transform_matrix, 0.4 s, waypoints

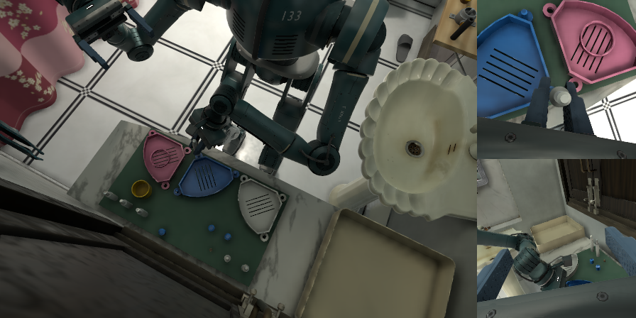R 368 -215 409, 30 95 -7, 95 -30 0, 110. L 405 -65 95, 44 -25 -86, -50 -87 0, 16. Base. Camera 655 178 899, -33 -13 -94, -45 89 3
right matrix: 0.025 0.953 0.301 0.368 0.065 -0.302 0.951 -0.215 0.998 -0.004 -0.070 0.409; gripper: 0.110
left matrix: 0.747 -0.496 0.443 0.405 -0.426 -0.869 -0.254 -0.065 0.511 0.001 -0.860 0.095; gripper: 0.016
base: 0.000 0.000 0.000

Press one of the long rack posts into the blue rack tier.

right matrix: 0.025 0.953 0.300 0.369 0.065 -0.301 0.951 -0.215 0.998 -0.004 -0.070 0.409
left matrix: 0.747 -0.495 0.444 0.404 -0.425 -0.869 -0.254 -0.063 0.511 0.001 -0.860 0.086; gripper: 0.000
